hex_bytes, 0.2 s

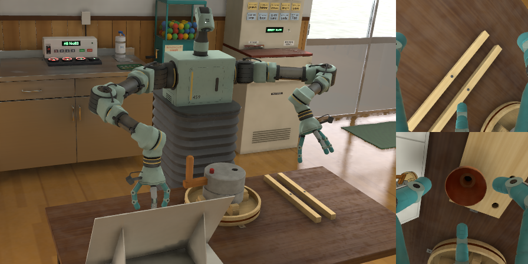R -103 843 1459, 4 99 -15, -20 16 97, 88, tips 0 -52 147, 45 26 147, -45 26 147. L 543 758 1822, 36 82 -45, 7 -50 -86, 142, tips 0 82 146, 71 -41 147, -71 -41 147. Base. Camera 958, 2 36 93, 100 -7 0

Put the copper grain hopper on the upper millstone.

8057FE82F7B87DF7F061B800800800800800800800800800800800800800800800000800800800800800800800800800800800800
